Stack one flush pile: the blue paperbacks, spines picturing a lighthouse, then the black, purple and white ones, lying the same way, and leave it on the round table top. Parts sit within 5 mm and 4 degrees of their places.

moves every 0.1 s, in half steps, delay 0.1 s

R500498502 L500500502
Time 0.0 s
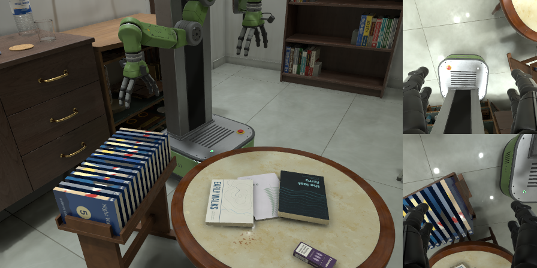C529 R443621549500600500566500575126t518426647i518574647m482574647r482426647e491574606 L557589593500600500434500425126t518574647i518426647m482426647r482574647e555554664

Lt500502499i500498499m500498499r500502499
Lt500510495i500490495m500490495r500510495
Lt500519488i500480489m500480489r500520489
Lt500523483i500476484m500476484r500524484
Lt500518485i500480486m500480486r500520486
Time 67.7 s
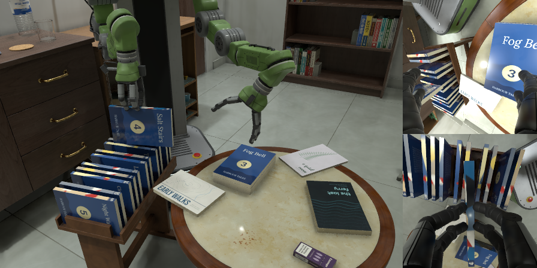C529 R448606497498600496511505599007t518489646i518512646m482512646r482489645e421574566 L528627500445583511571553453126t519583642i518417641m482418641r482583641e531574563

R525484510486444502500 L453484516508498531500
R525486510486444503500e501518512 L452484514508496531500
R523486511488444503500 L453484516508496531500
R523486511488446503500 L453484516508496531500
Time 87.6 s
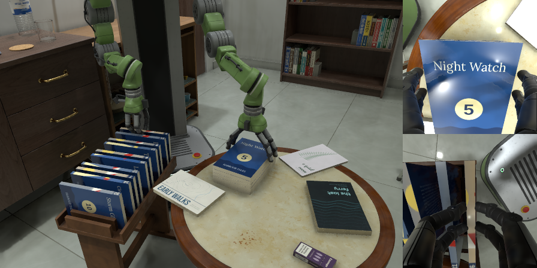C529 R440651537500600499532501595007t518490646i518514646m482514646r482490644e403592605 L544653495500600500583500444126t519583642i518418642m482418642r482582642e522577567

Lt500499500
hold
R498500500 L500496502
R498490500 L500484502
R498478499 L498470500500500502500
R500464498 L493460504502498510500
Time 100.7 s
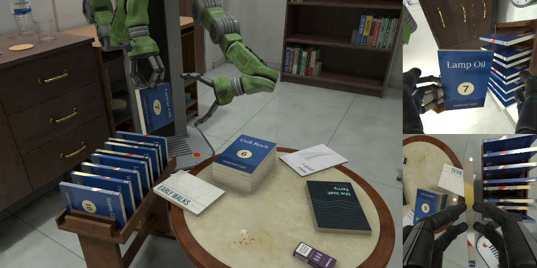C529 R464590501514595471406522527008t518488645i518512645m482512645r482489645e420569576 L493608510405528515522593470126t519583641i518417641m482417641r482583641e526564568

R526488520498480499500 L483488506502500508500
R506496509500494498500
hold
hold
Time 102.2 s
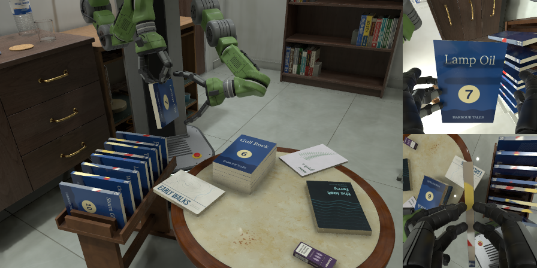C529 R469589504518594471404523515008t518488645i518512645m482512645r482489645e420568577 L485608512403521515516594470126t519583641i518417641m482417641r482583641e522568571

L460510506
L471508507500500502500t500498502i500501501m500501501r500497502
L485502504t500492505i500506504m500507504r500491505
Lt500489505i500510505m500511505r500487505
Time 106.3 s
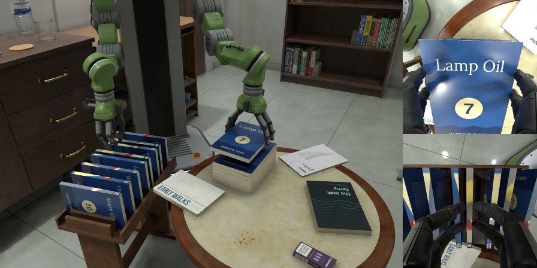C529 R425639497500600500530500595015t518485647i518516647m482515647r482484646e414586573 L543637496498600501583502445126t519574646i518426646m482425645r482574646e521576569

L504506501497500497500
Lt500473506i500539507m500538507r500455506
hold
hold
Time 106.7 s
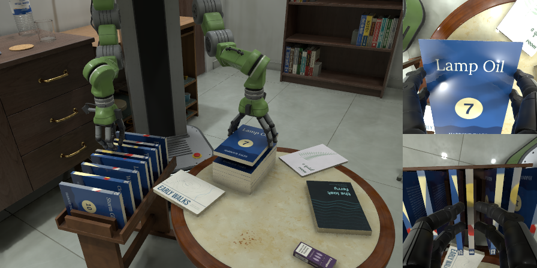C529 R425641497500600500532500595015t518485647i518516647m482515647r482484646e414588573 L545639495500600500584500445126t519574646i518425645m482425645r482574646e521576569

hold
hold
L498496500
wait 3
R505518503 L500510500
R507536502 L500524500
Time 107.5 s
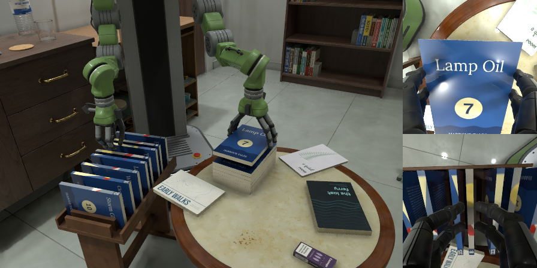C529 R425641497500600500532500595015t518485647i518516647m482515647r482484646e414588573 L544639495500600500584500445126t519574646i518425645m482425645r482574646e521576569

R506538500 L500526500
R506530500500500500500 L500518500498502500500
R505522503 L498512500
R502514501t500503500i500497500m500497500r500502500 L498508500t500480505i500529507m500529507r500467507
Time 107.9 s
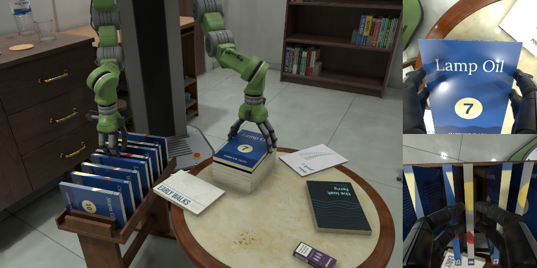C529 R426649497500600500532500595015t518485647i518516647m482515647r482485646e414589573 L544644495500600500583500445126t519574646i518425645m482425645r482574646e522577569

R500510502t500505500i500495500m500495500r500498501 L500502500t500493502i500510503m500510503r500489503
Rt500505500i500494500 Lt500501500i500499500m500499500r500501500
Rt500501500i500497499m500498499r500499501 Lt500501500i500499500m500499500r500501500
Rt500509495i500485493m500485493r500512495 Lt500502500i500499500m500499500r500502500
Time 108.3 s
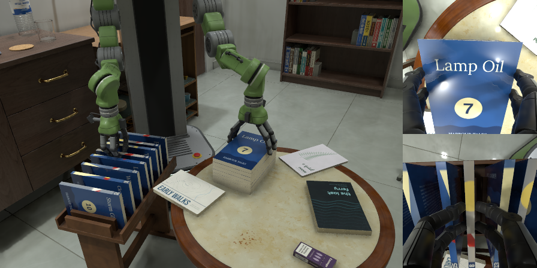C529 R427650497500600499532501595011t518487647i518514648m482514647r482487645e414590573 L544646495500600499583500444126t519575645i518423645m482423645r482575646e522577569

Rt500519490i500473485m500473485r500524488 Lt500502500i500499500m500499500r500502500
Rt500524486i500465479m500466479r500532481 Lt500505497i500496497m500496497r500505497
Rt500523487r500531482 Lt500507496i500494496m500494496r500506496
Rm500467481r500530483 Li500495497m500496497
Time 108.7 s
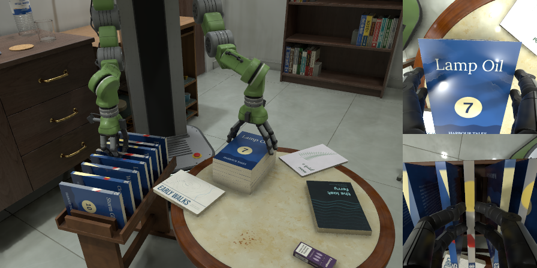C529 R427651497500600499532501595007t518489646i518513646m482513646r482489644e414590573 L544645495500600499583500444126t519580643i518419643m482419643r482580644e522577569

Rt500522488 Lt500503498i500498498
hold
hold
R498500500 L498496500
R498488500 L498482500500500502500
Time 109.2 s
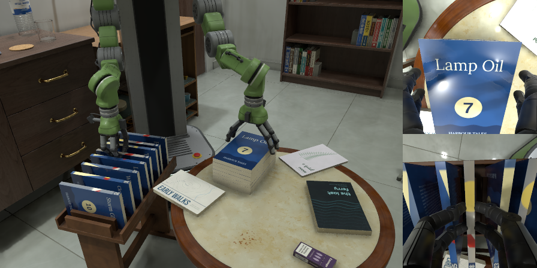C529 R427651497500600500532500595007t518489646i518513646m482513646r482489644e414590573 L544645495500600499583500444126t519583641i518417641m482417641r482583642e522577569

R498474499 L499468502501498504500i500500501
R500458498 L493456504502498510500
R500448500 L485454508504498517500
R500434500 L472458511506498525500t500499500
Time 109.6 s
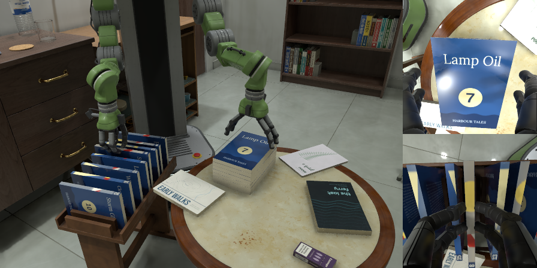C529 R427645497500600500532500595007t518489646i518513646m482513646r482489645e414589573 L543638495495600500584505445126t519584641i518417641m482417641r482583642e522576569

R500424500 L460464514508498531500
R498412500 L454470514508496533500
R500402502 L454472514508496533500
R500392502500494500500 L456474515508498533500
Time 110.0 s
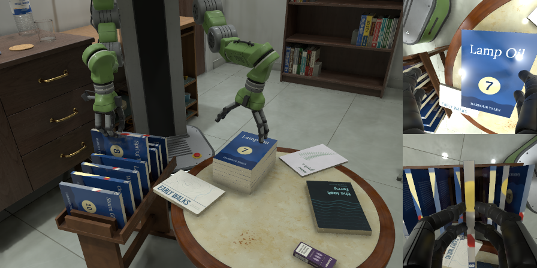C529 R426625496500600499532501595007t518489646i518513646m482513646r482489645e415582571 L533630498470595505581528448126t519583641i518417642m482417641r482583642e525571567

R504392501498486500500 L459474517508498533500
R519410503495470503500 L458476515508496533500
R537436509491452504500 L458476515509496535500
R546458511489444505500 L460476514509496535500
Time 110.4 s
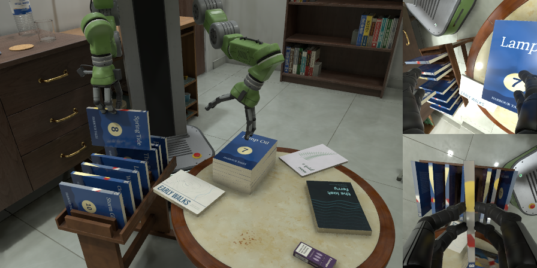C529 R429607497499600496515504599007t518489646i518513646m482513646r482489645e416574570 L524625501451587509574547452126t519583641i518417642m482417641r482583642e526568567

R550472510488442503500 L462476514508496533500
R550478510488442503500 L460476514508498533500
R549478512488442503500 L458476515508498533500
R546478511488444503500 L460476514508496533500
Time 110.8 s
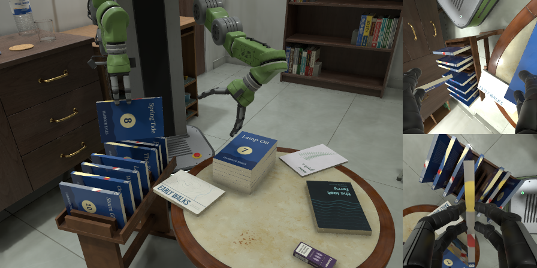C529 R440601499499599486472513595007t518489646i518513646m482513646r482489645e417571573 L515620503431571513561567457126t519583641i518417642m482417641r482583642e528565566

R546478511488444503500 L458478515508496533500
R546478511486442503500 L456478515508496533500e501498498
R544478511486442502500 L455476516508496533500e498500500
R546478511488444501500e500502506 L455474516508498531500e496498501
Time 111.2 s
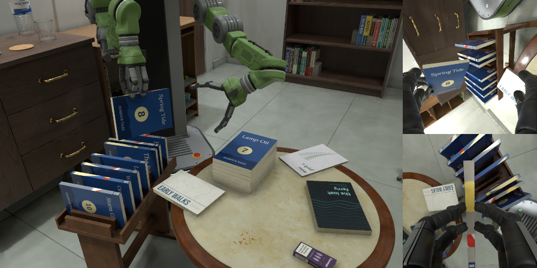C529 R451597501504597477433519572007t518489646i518513646m482513646r482489645e418571576 L505615506415551514543582464126t519583641i518417642m482417641r482583642e529563566

R548478510488444503500 L455474516508498531500
R550478510488444503500 L456478515507498527500
R551476512488446503500 L460478514504498524500
R548476510490456502500 L464480513503498520500e487516514
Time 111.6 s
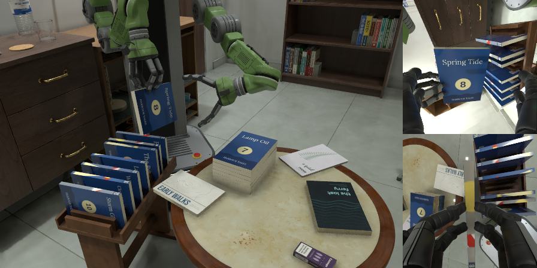C529 R462593502512595473409522536007t518489646i518513646m482513646r482489645e419571577 L495609509406531515525591469126t519583641i518417642m482417641r482583642e527563567

R540480510492466500500 L470484512504498515500e489518513
R522488507496480499500 L483490506
R507494502
hold
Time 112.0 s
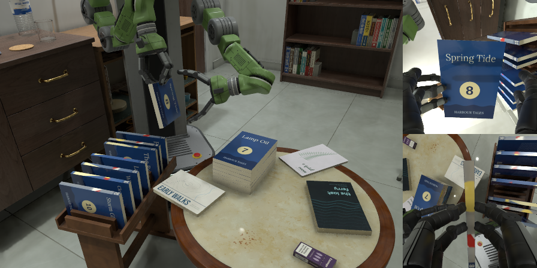C529 R469589504517594471403522514007t518489646i518513646m482513646r482489645e420570576 L490606511404523515518594471126t519583641i518417642m482417641r482583642e525565570

hold
hold
hold
L479504505
L457510509500498498500
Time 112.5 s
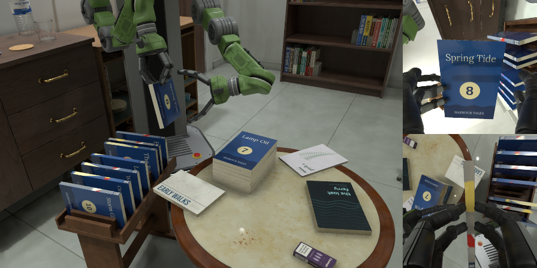C529 R469589504518594471404522514007t518489646i518513646m482513646r482489645e420570576 L490606511404523514518594471126t519583641i518417642m482417641r482583642e525565569

L449512509
L453510508498498499500
L463508508
L475506506t500499501i500504502m500502501r500496502
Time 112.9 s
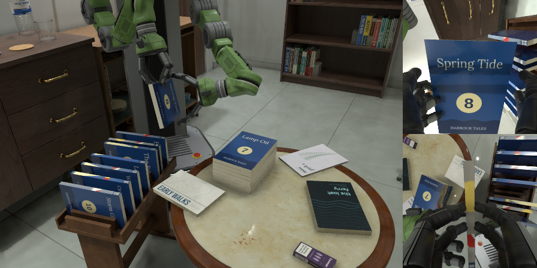C529 R469589504518594471404522515007t518489646i518513646m482513646r482489645e420570576 L479609512404524513519593470126t519583641i518417642m482417641r482583642e519570574

L486504503t500493505i500509505m500508505r500491505
Lt500489506i500513505m500511506r500487505
Lt500489504i500512503m500511504r500488503
Li500498499m500504501r500501500
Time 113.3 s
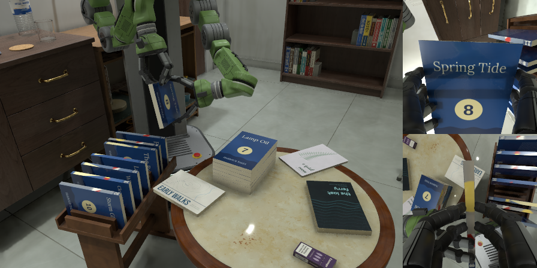C529 R469590504517594471404522515007t518489646i518513646m482513646r482489645e420570576 L477610513404524513519594470126t519576646i518424645m482423645r482575645e518571575

Li500514505m500514505r500488505
Lt500485505i500532509m500531508r500470508
Lt500476506i500547508m500545508r500456507
Rt500517492i500473486m500474487r500524488 Lt500475506i500544507m500543507
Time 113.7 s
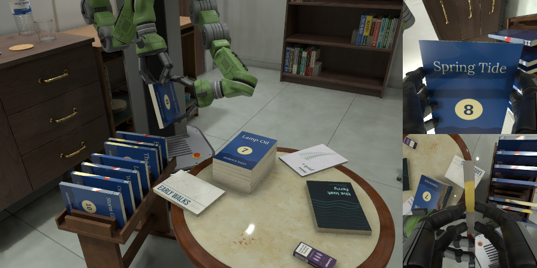C529 R469590504517594471404522515007t518489646i518513646m482513646r482489645e420570576 L477610513404524513519593470126t519575645i518426646m482426646r482575646e518571575

R500498502t500506498i500490497m500491497r500509497 Li500542506m500541506
Rt500499500i500501500m500501500r500499500 Lt500474506r500456506
Rt500499500i500501500r500499500
Rt500499499i500501499m500501499r500498499
Rt500498499i500501499m500501499r500498499
Rt500498499i500502499m500501499
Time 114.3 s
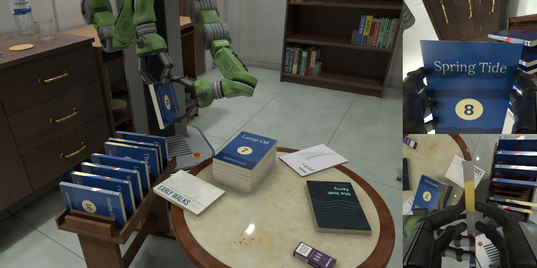C529 R469589504518594471404523515014t518485645i518516646m482516646r482486644e420570576 L477610513404524513519594470126t519575645i518426646m482426646r482575646e518571575

Rt500498500m500501500r500499500
R499494502i500501500
R494474510
R488456518t500500501i500499500m500498500r500498502 L502498500
R476476521502508500500t500501500i500496499m500495499r500501501 L514502497
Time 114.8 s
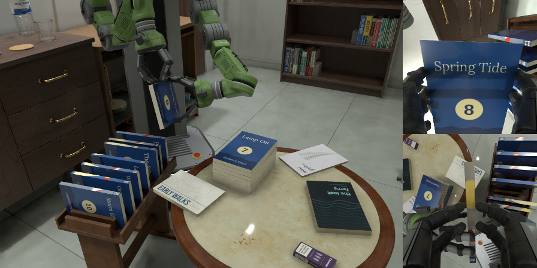C529 R468584505518594471404523515016t518484646i518517646m482517646r482485645e420567577 L477610512404524513519594470126t519575645i518426646m482426646r482575646e518571575

R466510519504520499500t500509497i500485494m500485494r500512496 L530506494499502494500
R460538514508532498500t500501500i500498500m500498500r500502500 L545510491496502485500
R460554512510544498500t500498502i500503502m500504502r500497502 L556512486494502475500
R460558512512550497500t500495502r500493503 L566514483492504467500
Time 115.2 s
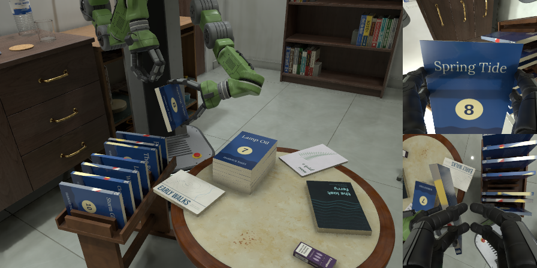C529 R460591509513595472410523538008t518487646i518511645m482511645r482489645e416571582 L486613510407534514528590468126t519575645i518426646m482426646r482575646e522569572

R462556514512552497500 L570516484490504461500
R464552513512552497500 L570516484489504455500
R464550511512552497500 L566514483488506454500
R466550511512552497500 L564514484488506454500
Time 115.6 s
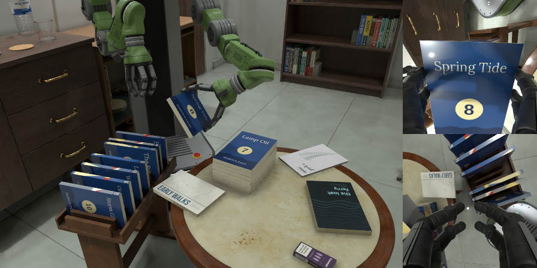C529 R453602511507597477429521567014t518485646i518515647m482515647r482485647e414575585 L500617507420559513550577462126t519575645i518426646m482426646r482575646e524567570

R468550510512552497500 L562514484489506455500
R465548509512552497500 L560514485489506455500
R466548511512552497500 L560514485488506454500i500541506m500539506
R466548511512552497500 L560516485488506454500
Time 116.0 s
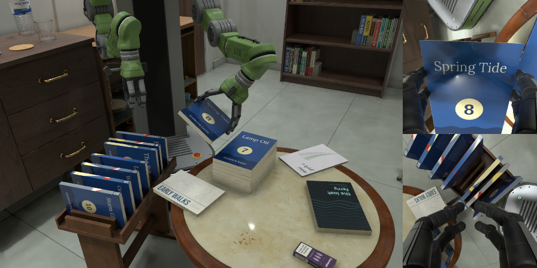C529 R445613513501599484462515591014t518485646i518515647m482515647r482485647e413579587 L515621503445583511571554454126t519575645i518426646m482426646r482575646e524567569

R466550511512552497500 L562516484486506454500
R464552511510552498500 L564518484487506456500
R463556509510550498500 L566522483489504455500
R467562508512550497500 L566526483489504457500
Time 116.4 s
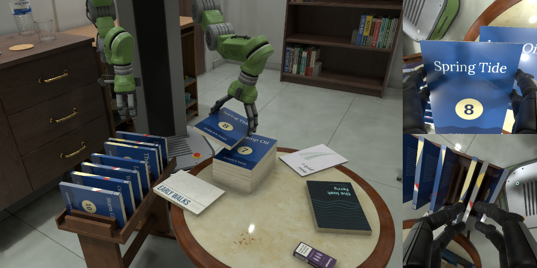C529 R436626515499600494506506600014t518485646i518515647m482515647r482485647e412585589 L532627499480598505583520447126t519575646i518426646m482426646r482575646e522572569

R471566507510546498500 L562530484491504463500
R479562507506532499500 L548534488492504475500
R489554505504518499500 L533532493495502487500
R495532503500508500500 L518520497t499473505
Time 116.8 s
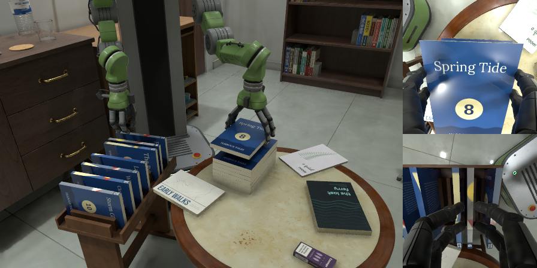C529 R432639517500600500530500595014t518485646i518515647m482515647r482485647e412588590 L543634496498600501583502445126t519575646i518426646m482426646r482575646e521574569

L504504499497500497500
L499498502
hold
R500502500 L498500500
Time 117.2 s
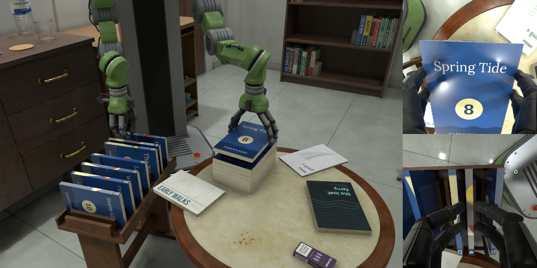C529 R431641517500600500532500595014t518485646i518515647m482515647r482485647e411589591 L545635495500600500583500445126t518575645i518426646m482426646r482574646e522575569

R504518501 L498512500
R507534502 L498522500499500502500
R507538502 L498524500
R504532501500500498500 L499520502
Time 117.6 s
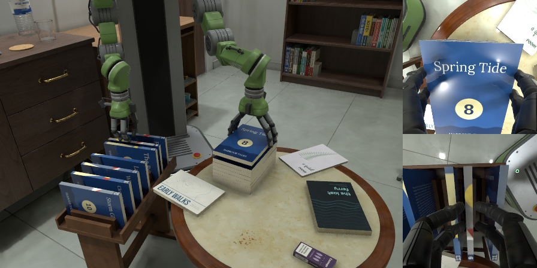C529 R432647517499600500532500595014t518485646i518515647m482515647r482485647e411590591 L544639495499600500583501445126t518575645i518426646m482426646r482574646e522576569

R502522501 L499512502
R502514501i500497500m500497500 L498506500t500480505i500530506m500529506r500467506
R500510502i500495500m500495500 L500502500t500493502i500510503m500510503r500489503
Ri500499500m500494500 Lt500501500i500499500m500499500r500501500
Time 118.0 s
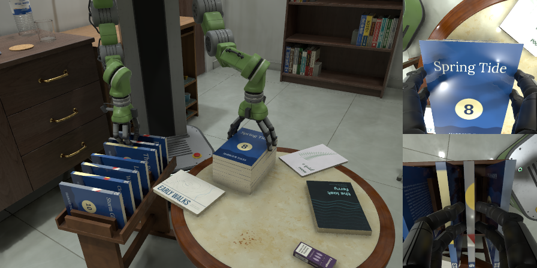C529 R433651517500600499532500595014t518485646i518515647m482515647r482487645e411591591 L544642495499600500583501445126t518575645i518426646m482425645r482574646e522576569

Rt500505499i500492497m500492497r500505499 Lt500502500
Rt500514494i500479490m500480490r500518492 Lt500502500i500499500m500499500r500502500
Rt500522489i500468482m500469481r500529484 Lt500502500i500499500m500499500r500502500
Rt500522488i500467480m500467479r500532482 Lt500505498i500496498m500496498r500505498
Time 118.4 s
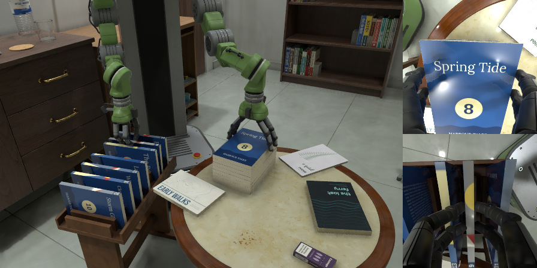C529 R433651517501600499532501595009t518488646i518512646m482512647r482488645e411591591 L544642495499600499583500445126t518578645i518423645m482423645r482577645e522576569

Rt500521489r500531483 Lt500507495i500493495m500493495r500507495
Rt500520489r500530483 Lt500505496i500495496m500495496r500504496
Lt500502498i500497498m500497498r500502498
hold
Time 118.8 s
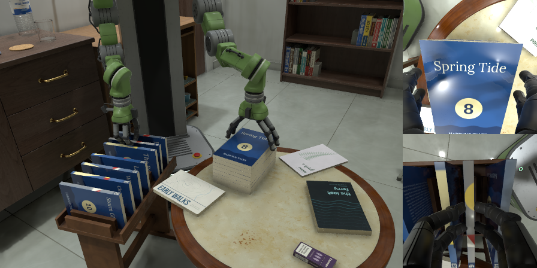C529 R433651517501600499532501595008t518488645i518512646m482512646r482489645e411591591 L544642495499600499583500445126t518584641i518418641m482417641r482583641e522576569

Lt500499501
R498502500 L499496502
R498492499502500501500 L499484502
R497478497 L498470500500500502500
R499462496 L494460501502500508500
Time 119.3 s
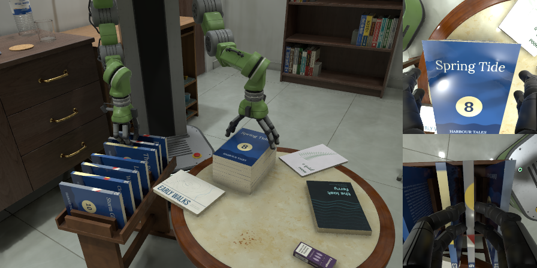C529 R433650517500600500532500595008t518488645i518512646m482512646r482488645e411591591 L544640495499600499583500445126t518583641i518417641m482417641r482583641e522576570

R500452500 L489456505504498515500
R500440502 L476460510506496523500
R500430502 L466468513507498527500
R504418499 L460474514507498529500
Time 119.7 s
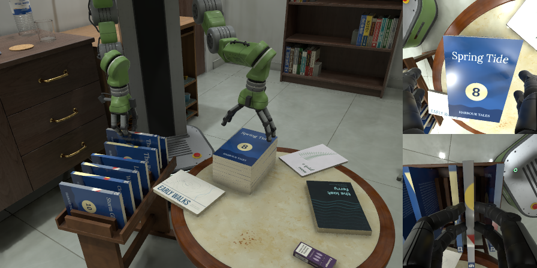C529 R433637516500600500532500595007t518488645i518512646m482512646r482488645e412588589 L539631497483599503583515447126t518583641i518417641m482417641r482583641e524572568

R511412495m500468481r500531482 L458476513507496529500
R538410486 L458478513508496531500
R565414479500498500500 L460478514508498531500
R573422477498490500500e514476467 L462480514508498531500e511488493
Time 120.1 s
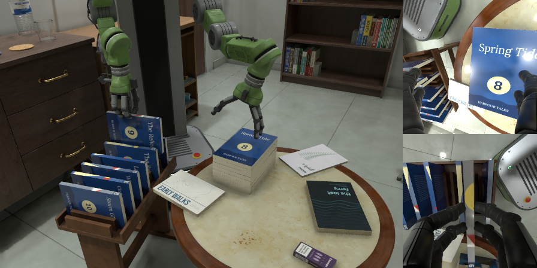C529 R441618514500600499532501595007t518488645i518512646m482512646r482488645e415581582 L529626500462592507579536450126t518583641i518417641m482417641r482583641e525569567

R567430479496480501500 L462480512508496531500
R551446483494464501500 L462480512508496531500
R533462492490450502500 L462480514508498531500
R524472496488444503500 L462480514508498531500
